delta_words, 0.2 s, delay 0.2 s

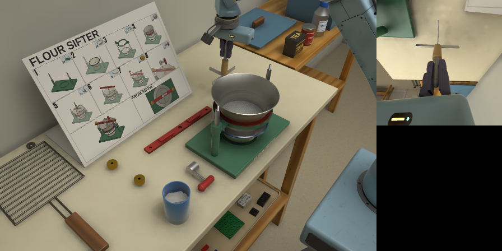R 108 544 904, 0 100 0, -89 0 45, 8. Camera 1509, 0 68 73, 100 0 0

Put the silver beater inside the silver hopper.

R right 3 up 90 near 16 close 8
